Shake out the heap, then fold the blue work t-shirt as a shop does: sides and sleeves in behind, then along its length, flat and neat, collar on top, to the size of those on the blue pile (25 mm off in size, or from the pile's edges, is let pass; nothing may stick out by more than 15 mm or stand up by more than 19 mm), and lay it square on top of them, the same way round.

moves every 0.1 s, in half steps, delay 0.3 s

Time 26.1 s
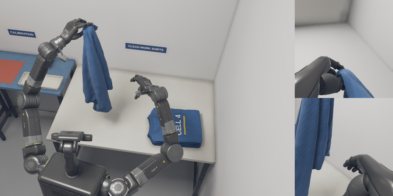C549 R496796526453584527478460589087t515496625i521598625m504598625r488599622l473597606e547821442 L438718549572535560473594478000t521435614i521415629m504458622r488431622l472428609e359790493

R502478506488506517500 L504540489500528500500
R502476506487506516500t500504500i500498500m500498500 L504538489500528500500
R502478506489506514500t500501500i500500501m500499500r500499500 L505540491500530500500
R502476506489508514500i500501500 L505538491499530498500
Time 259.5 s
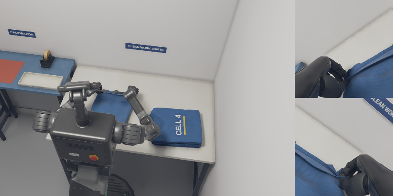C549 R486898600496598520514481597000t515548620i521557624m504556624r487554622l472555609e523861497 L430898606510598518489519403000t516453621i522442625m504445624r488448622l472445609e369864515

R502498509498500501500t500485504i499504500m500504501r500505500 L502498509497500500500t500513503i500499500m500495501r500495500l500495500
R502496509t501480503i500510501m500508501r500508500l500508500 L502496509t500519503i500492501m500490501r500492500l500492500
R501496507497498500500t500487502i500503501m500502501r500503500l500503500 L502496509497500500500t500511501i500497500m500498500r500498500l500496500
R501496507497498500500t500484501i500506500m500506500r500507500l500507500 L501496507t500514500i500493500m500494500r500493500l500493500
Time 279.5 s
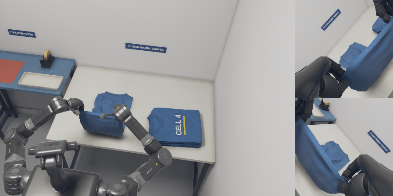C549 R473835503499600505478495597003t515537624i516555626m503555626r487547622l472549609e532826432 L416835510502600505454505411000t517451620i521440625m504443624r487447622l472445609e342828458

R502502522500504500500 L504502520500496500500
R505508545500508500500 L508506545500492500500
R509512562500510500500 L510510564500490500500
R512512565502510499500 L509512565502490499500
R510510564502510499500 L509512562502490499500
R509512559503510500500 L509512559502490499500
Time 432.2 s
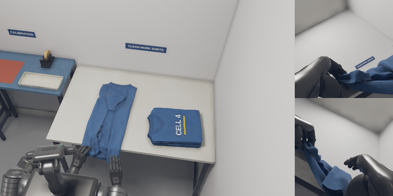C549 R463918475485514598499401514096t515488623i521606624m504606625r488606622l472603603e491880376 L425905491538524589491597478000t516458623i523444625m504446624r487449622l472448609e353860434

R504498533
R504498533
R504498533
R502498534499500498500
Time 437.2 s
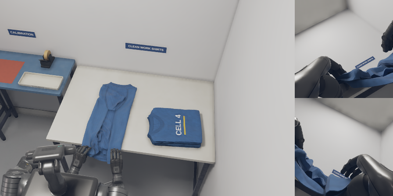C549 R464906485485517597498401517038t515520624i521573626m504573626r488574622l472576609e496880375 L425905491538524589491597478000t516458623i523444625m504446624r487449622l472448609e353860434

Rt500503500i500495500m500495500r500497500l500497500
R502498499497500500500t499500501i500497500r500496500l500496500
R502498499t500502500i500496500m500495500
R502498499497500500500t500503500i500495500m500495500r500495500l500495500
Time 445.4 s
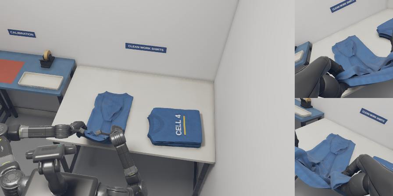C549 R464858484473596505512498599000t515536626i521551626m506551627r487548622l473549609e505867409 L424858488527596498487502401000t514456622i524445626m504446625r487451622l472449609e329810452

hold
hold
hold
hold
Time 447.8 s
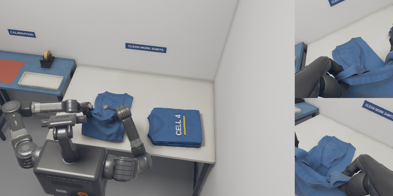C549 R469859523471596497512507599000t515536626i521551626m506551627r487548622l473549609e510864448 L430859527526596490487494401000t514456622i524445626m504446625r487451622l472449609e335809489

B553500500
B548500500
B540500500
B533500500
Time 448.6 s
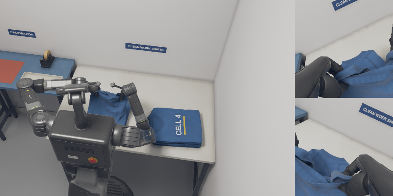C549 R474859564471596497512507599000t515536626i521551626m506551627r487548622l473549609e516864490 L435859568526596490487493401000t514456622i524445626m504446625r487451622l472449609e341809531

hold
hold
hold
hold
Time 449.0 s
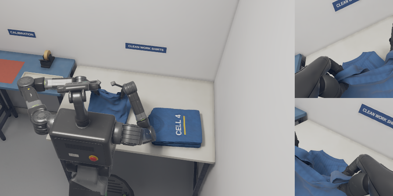C549 R475859565471596497512507599000t515536626i521551626m506551627r487548622l473549609e517864494 L435859569526596491487494401000t514456622i524445626m504446625r487451622l472449609e341809535

hold
hold
hold
hold
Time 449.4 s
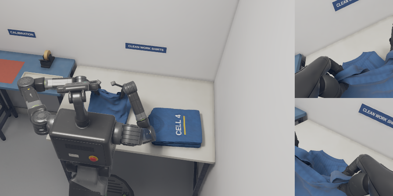C549 R475859566471596497512507599000t515536626i521551626m506551627r487548622l473549609e517864494 L435859570526596490487493401000t514456622i524445626m504446625r487451622l472449609e341809535

hold
hold
hold
hold
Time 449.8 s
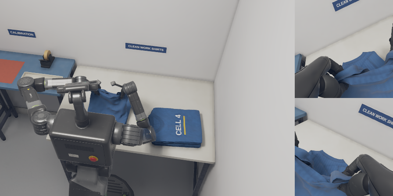C549 R475859566471596497512507599000t515536626i521551626m506551627r487548622l473549609e517864494 L435859570526596490487494401000t514456622i524445626m504446625r487451622l472449609e341809535

R501508507494500499500 L501508507494500499500
R501518517488500502500 L501518517488500502500
R502526524484500503500 L502526524484500503500
R500526526484500503500e505484519 L502526524484500503500
R500526523486500501500e515478521 L503526523484500503500
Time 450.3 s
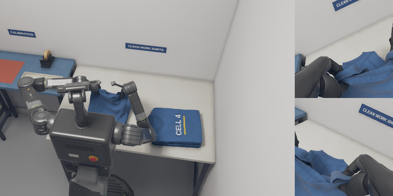C549 R475860566471596496512508599000t515536626i521551626m506551627r487548622l473549609e517864494 L435859570526596489487493401000t514456622i524445626m504446625r487451622l472449609e341810535

R502526522486500501500e514480520 L502524522486500501500
R502526522486500501500 L502526522486500501500
R500526523486500501500 L500526523484498503500
R499526521486500501500 L502528522484500503500
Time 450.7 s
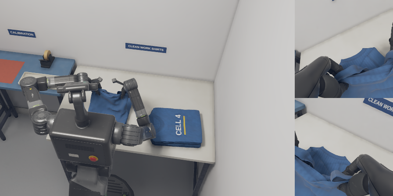C549 R475865571470594486512519598000t515536626i521551626m506551627r487548622l473549609e517861498 L436865575525595479487482402000t514456622i524446626m504446625r487451622l472449609e345811536

R502530522484500503500e499482521 L501530520484500503500
R501530520483500501500e508476522 L502532519484500503500
R504530520483500501500e506476523 L501530520484498503500
R502530519484500503500e495480522 L504530520484500503500
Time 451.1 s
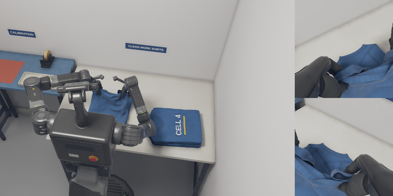C549 R475870575469592476512528595000t515536626i521551626m506551627r487548622l473549609e516859501 L436870579524592469488471405000t514456622i524446626m504446625r487451622l472449609e349813538

R502532519484500503500e495478522 L501530520483500501500
R501532520484500503500e500472526 L501530520483500501500
R501530520484500503500e504466527 L501532520486500501500
R503530516486500501500e503470526 L501532517487500503500
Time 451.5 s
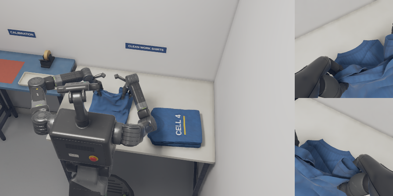C549 R475877579468588466511539591000t515536626i521551626m506551627r487548622l473549609e517855506 L436877583522589459489461409000t514456622i524446626m504446625r487451622l472449609e354815540

R504528515486502501500e493474523 L503530513487500503500
R503530513487502500500e485480523 L502528512486500501500
R500528513486500501500 L503528513486500501500
R502530512488500502500 L501528514487500503500
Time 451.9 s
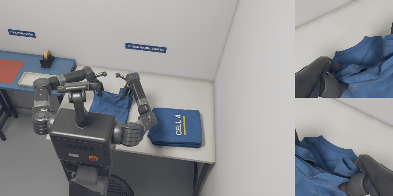C549 R475883582467584456510549586000t515536626i521551626m506551627r487548622l473549609e517849511 L436883586521584450489451413000t514456622i524446626m504446625r487451622l472449609e360818541

R503528513488500502500 L502528512488500502500
R502526509488500502500 L502526509490498500500
R501522507490500500500 L502524506491498502500
R499520506493500501500 L501522504491500502500
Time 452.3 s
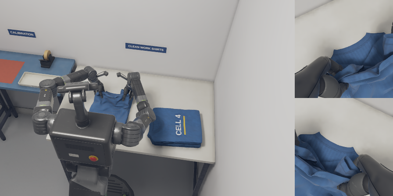C549 R476888585466579450510556582000t515536626i521551626m506551627r487548622l473549609e513845515 L437888589520579443489444418000t514456622i524446626m504446625r487451622l472449609e368821542

R501518504494500499500 L500520503
R500512500496500501500 L500512500496500501500
hold
hold
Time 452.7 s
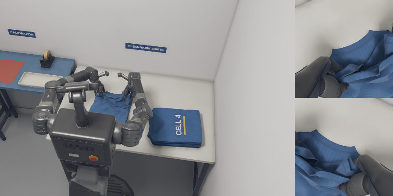C549 R476894587465575444510563577000t515536626i521551626m506551627r487548622l473549609e509842518 L437894591520575437490437423000t514455622i524446626m504446625r487451622l472449609e375824543

hold
hold
hold
hold
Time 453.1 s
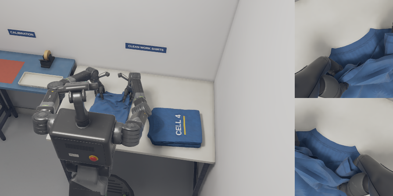C549 R476895587465573442509565576000t515536626i521551626m506551627r487548622l473549609e507841519 L437896591519574435491436424000t514455622i524446626m504446625r487451622l472449609e378825543

L499496498
R500496497
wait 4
R500500503503500500500 L501500504502500499500
R500502510504500499500 L500502510504500499500t504476488
R500502510504500499500t503528488i499486494m499493495r500502500l499502500 L502502509t503483492i496513494m501506497r500498500l500498500
Rt501515495i500495497m499498497r500504500l499504500 L501498504t502497499i497504498m500501499r500494500l500495500
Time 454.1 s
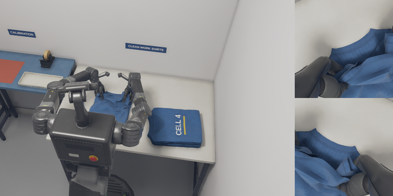C549 R476895587465574442509564576000t515536626i521551626m506551627r487548622l473549609e507841519 L437895591519574435491436424000t514455622i524446626m504446625r487451622l472449609e378825543

R502498499t500501499i499507500m499506499r500510500l500511500 L500496500502500499500t501508502i498497500m500497500r500493500l500493500
R500496497502500499500t500503499i497503500m500501499r500505500l500505500 Lt501509502i498498500r500493500
Rt500496499i498508499m500506499r500507499l500508500 Lt502512502i498495500m500495500r500493500l500494500
R500496497503500500500t500498499i498504499m500503499r500503500l500503500 L499498498t501506501i499497500m500497500r500496500l500495500
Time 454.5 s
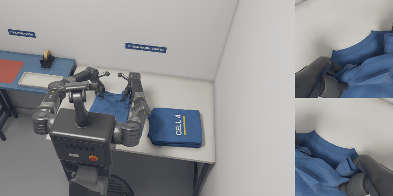C549 R476896589465575444510563577000t515537625i524551626m504553626r487549622l472551609e507840520 L437896593520575437490437423000t514455622i523445626m504445625r487449622l473448609e379825543

R502498499t500493499i499508498m500507499r500507500l500507500 L499498498503500500500t500505500i500495500m500495500r500495500l500493500
R500498500503500500500t500495500i500504500m500504500 L500496500m500497500
R499496506507500499500 L502496506507500499500
R500494510513500497500i501500501 L503496513513500497500
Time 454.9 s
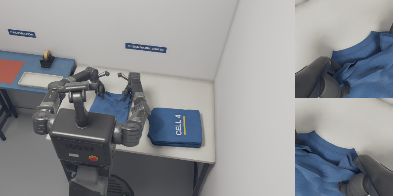C549 R476896589465576444510562578008t515536624i520559625m504559625r487558621l472560609e507840520 L437896593520575437490438422011t515467624i520441626m504440625r487441622l473440609e379825543

R504496515516500497500t500503500i501501500r500497500l500497500 L502496519516500497500
R503496516517500499500t501508499i500499500m500499500 L502496519519500498500
R503498516517500499500t500501500m500501500r500498500l500498500 L502496519517500499500
R503498516517500499500t500503499i500497500m500499500r500497500l500497500 L502496519519500498500
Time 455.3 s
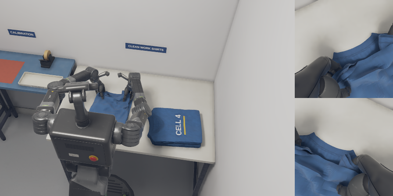C549 R476896591466578448510559580017t515531624i521563625m504563625r487562622l472565609e508841519 L438896595521578440490441420016t515469624i521438626m504437625r487438622l473435609e378825543

R503498516517500499500t500503499i500496499m500498500 L501498520517500499500
R501496517519500498500t500503499i500498499m500498500 L502498519519500498500e493494501
R502498519523500497500t500500501i500499500 L504500520522500498500
R502500522526500497500t500498501i500501501r500499500l500499500 L502498522526500497500
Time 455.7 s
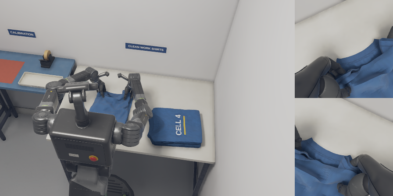C549 R477896594467584456511549586013t515535624i521562625m504563625r487559622l472561609e509843517 L438896599521584450489451414016t515469624i521437626m504437625r487437622l473435609e375825542

R503502523529500497500 L503500523529500497500
R505500525530500496500r500498500l500498500 L502500522530500496500
R503500523530500496500i500499500 L503500523530500496500
R503498523530500496500 L502500524529500495500
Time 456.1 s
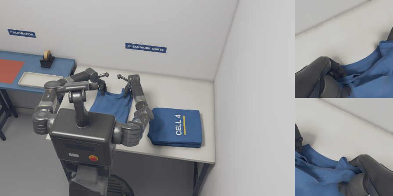C549 R477896599468590469511536593010t515536624i521560625m504561625r487557622l472559609e511846515 L439896604523590462488464408016t515469624i521437626m504437625r487437622l473435609e373824542

R502494522526500497500 L502494522527500496500
R504486520524502498500 L504486517523500497500
R502480519522502498500 L504480517522498498500
R504478515522500498500t499500500 L501478517519498498500t500501500i500499500m500499500r500498500l500499500
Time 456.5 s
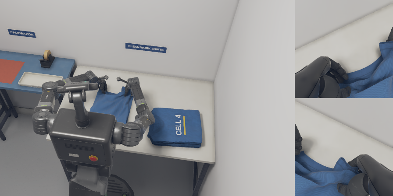C549 R478897605471595487512517598011t515534624i521560625m504561625r487555622l472557609e513849511 L439897610525595480487482402016t515469624i521437626m504437625r487437622l473435609e370825541

R506474508515500496500t500499500i500501500r500502500l500502500 L496476508514500501500e488488502
R510474497506500495500t500497500i500502500m500502500r500506500l500506500 L489474499t500502500i500498500m500498500r500497500l500498500e484482503
R514472491499500493500t500495500i500505500m500504500r500508500l499509500 L485472494502500506500m500498500
R515472490498500494500t500497500i500503500m500503500l500507500 L482470494501500507500t500503500i500497500m500497500r500498500l500497500
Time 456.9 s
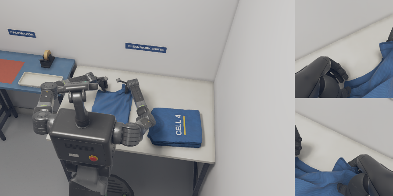C549 R479894609472596501513502599011t515534624i521560625m504561625r487555622l472557609e514851509 L440894614527596494488497401017t515469624i521437626m504437625r487437622l473435609e367825541

R514472489498500494500t500495500i500504500m500504500r500507500l501506500 L487470493501500507500
R514472489499500496500t500498500r500504500 L485470494502500506500t500503500i500497500m500498500r500498500l500498500
R514470489501500494500t500496500i500503500m500503500r500504500l500504500 L485472491501500504500m500498500r500498500l500498500
R514470489499500493500t500498500i500502500 L485472491499500506500t500502500i500498500m500498500r500497500l500497500
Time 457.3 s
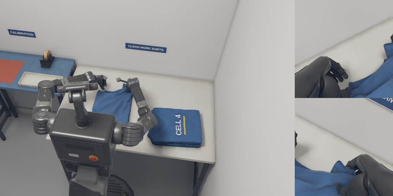C549 R481889609476597503512500599019t515530624i521564625m504564625r487563622l472565609e517851509 L437889614524597497487500401021t515471624i521435626m504435625r487434622l473432609e364822541

R514470489499500493500t500497500i500503500m500503500r500503500l500503500 L484470493501500507500t500502500i500498500m500498500
R512472490499500493500 L485472494501500507500
R509482492 L491482495
hold
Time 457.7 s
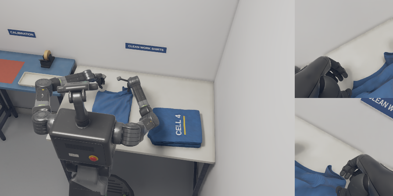C549 R483885607479598503513500599025t515527624i521567625m504567625r487567622l473569609e520850508 L435885613521598498487500401026t515474624i521432626m504432625r487432622l473430609e361819541

hold
hold
hold
hold
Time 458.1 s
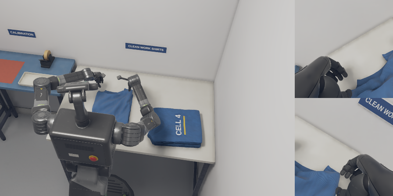C549 R486881606483599503513500599030t515525624i521569625m504569625r487570622l473572609e521849508 L432881613517598498487500401030t515475624i521431626m504431625r487430622l473428609e359816541

R509482482502498496500t500497500i500502500m500502500r500502500l500502500e521498494 L482482478504500505500t500502500i500498500m500498500r500498500l500498500
R518468465504494492500i500503500m500503500r500503500l500503500 L464468459508500509500t500503500m500497500r500497500l500497500
R525456451506494488500t500495500i500505500m500505500r500505500l500505500 L450456448507500512500t500505500i500496500m500495500r500495500l500495500
R524458450504494486500t500497500i500502500m500502500r500503500l500503500 L450458445507500512500t501503500i500498500m500498500r500498500l500498500e444470481
R525458451504494486500t500495500i500504500m500504500r500505500l500505500 L452458447507500512500t501505500i500495500m500495500r500495500l500496500
R526460453504494486500t500497500i500502500m500502500r500502500l500502500 L452462447507498512500t500502500i500498500m500498500r500498500l500498500
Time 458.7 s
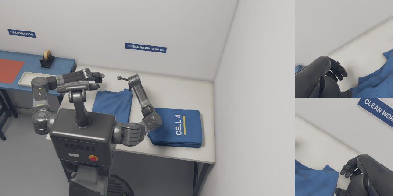C549 R487880604484599503512499599032t515523624i521570625m504570625r487571622l473573609e525849507 L430880611516599499487501401031t514476624i521430626m504430625r487429622l473427609e355815540

R526460453504494486500t500495500i500505500m500505500r500505500l500505500 L453460448507498512500t500505500i500494500m500495500r500495500l500495500
R523460453504494486500t500498500i500502500m500502500r500502500l500502500 L453462448507500512500t500502500i500498500m500498500r500498500l500498500
R518468449504492492500t500496500i500504500m500504500r500503500l500504500 L455468441506506508500t500504500i500496500m500496500r500496500l500496500
R511476447500492497500t500498500i500502500m500502500l500502500 L456480436504512505500i500498500m500498500r500498500l500498500e440484458
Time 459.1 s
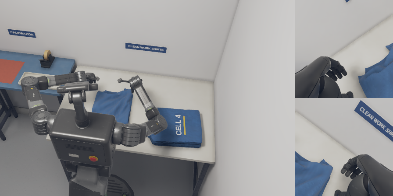C549 R492871594494600506507494600043t515518624i521575625m504576625r487577622l473578609e532849502 L419871600507600505488506401042t515482624i521425626m504424625r487424622l473422609e343810536

R507484445500492500500t500497500i500503500m500503500r500502500l500502500 L457488432503514500500t500503500i500497500m500498500r500497500l500498500e437486451
R504482445500492500500i500502500r500502500l500502500 L457488432503516500500t500502500m500498500l500498500
R504484445500492500500 L459486430502516499500t500502500
R504484445498492501500t500498500i500502500m500501500r500502500 L457488432503516500500t500502500i500498500m500498500r500498500l500498500
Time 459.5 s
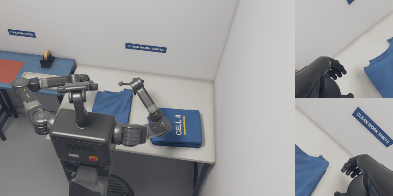C549 R496865585500600509502491600050t515514624i521579625m504580625r487580622l473582610e539849497 L410865590502599510484510402049t515485624i521421626m504420625r487420622l473418610e333807529

R506484447498492501500m500501500 L459488433503514497500
R507482445500492500500m500502500r500502500l500501500 L457488432503514497500t500502500
R507482445500492500500i500501500 L459488430502514499500m500499500
R506484444500494500500t501499500i500501500r500502500l500501500 L459486430503516500500i500499500m500498500r500499500l500499500
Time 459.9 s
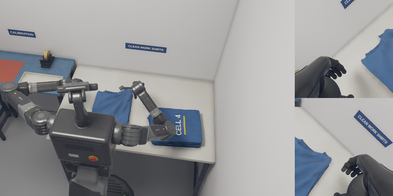C549 R497862575499600509497491600054t515512624i521581625m504581625r487582622l473584609e544849491 L402863577503599512474512404054t515488624i521419626m504419625r487418622l473416610e321805518

R506484447500494500500i500501500l500501500 L459486430503516500500t500501500
R506484447499492498500t500498500i500502500m500501500l500501500 L457488432504516499500t500502500i500498500r500498500l500499500
R506482447497492500500 L459488433504514499500l500499500
R507484448498492501500i500501500 L461490436502514499500t500501500
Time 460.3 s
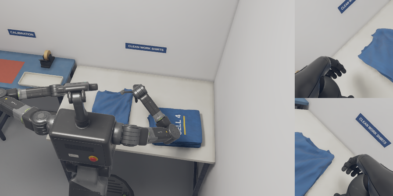C549 R498859565499600509492491599057t515511624i521583625m504583625r487584622l472585609e550848485 L394861564505599514466515407057t515489624i521417626m504417625r487417622l473415609e311804504

R504490466 L476492458502510499500
R503496485500498500500 L489496480
hold
hold
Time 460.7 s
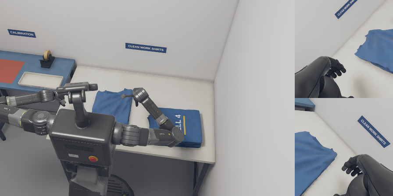C549 R498856555499600508487491599059t515510624i521584625m504584625r487584622l472587609e554846479 L386859552507598516457518412060t515491624i521416626m504416625r487415622l473413609e303801485

hold
hold
hold
R501498502 L501500502
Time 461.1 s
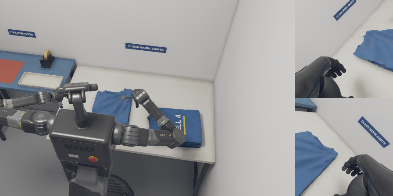C549 R499856553499600509486491599060t515509624i521584625m504584625r487584622l472587609e555845477 L384858549508598516455518413060t515491624i521416626m504416625r487415622l473413609e302800481

hold
hold
R501500502
hold
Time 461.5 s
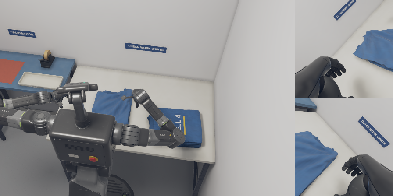C549 R499856553499600508486491599060t515509624i521584625m504584625r487584622l472587609e555845477 L384858549508598516455518413060t515491624i521416626m504416625r487415622l473413609e302800481

hold
R496510501504486502500t500501500i500499500r500499500l500499500 L521508504502512499500t500499500i500501500m500501500r500501500l500501500
R490522503508474507500t500502500i500498500m500498500r500498500l500498500 L540518508503526495500t500498500i500502500m500502500r500502500l500502500
R488532504511466507500t500505500m500499500 L554524513507536492500t501495500i500501500m500501500l500502500
R488532507511466507500t500502500i500498500m500498500r500498500 L554524513508536491500t501490500i500503500m500502500r500503500l500502500
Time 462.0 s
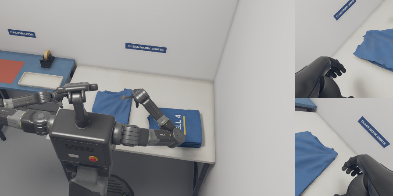C549 R499856553499600508486491599060t515509624i521584625m504584625r487584622l472587609e555845478 L385859549508598516455518413060t515491624i521416626m504416625r487415622l473413609e303800481

R487532506511466507500t500504500i500498500m500499500l500499500 L554524513508536491500t500498500i500501500m500501500
R485532504511464507500t500508500i500495500m500497500r500498500l500498500 L554526513505536491500t500495500i500504500m500503500r500503500l500502500
R485532504511464507500t500501500i500499500m500500501 L554526513505536491500t499503500i500502500e518504555
R487530506511464507500t500505500i500496500m500498500r500498500l500498500e511492486 L554524513507536492500t500501500i500502500m500503500r500502500e524502558
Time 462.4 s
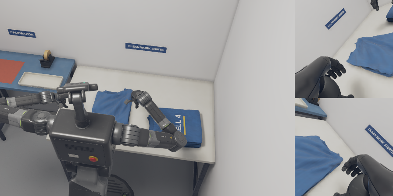C549 R496861554493599514468485594055t515513624i521582625m504583625r487582622l472584609e557846471 L393863551516597517440523424053t515486624i521417626m504418625r487417622l473415610e304802488

R487532506511466507500t500498500i500499500m500498500 L554524513507536492500i500501500l500502500
R488530507511466507500t500499500i500498500m500497500r500497500 L554524513507536492500t500499500i500502500m500502500r500502500l500501500
R487528506509468508500m500498500l500498500 L550522511505532491500t500496500i500503500l500502500
R488526504508470507500 L549520509505530491500t500499500i500502500l499500500
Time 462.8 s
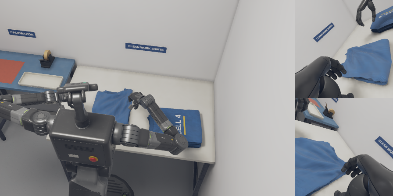C549 R493867555485597518448477582049t515517624i521579625m504581626r487581622l473582610e559845467 L404868553525595516425530441049t515485624i521420626m504421625r487420622l473417610e308804498

R488526504509472505500t500501500i500499500r500499500l500498500 L546520512507528492500t500496500i500503500m500502500r500502500l499502500e574422597
R488528504509470505500t500506500i500497500m500499500 L544522516508530494500t500500501i500501500m500501500e592424601
R490534503512470508500t500502500i500499500 L536530509507528492500t500500501e579464578
R497542500513474516500m500498500 L520542502506522485500t500501500e541516544
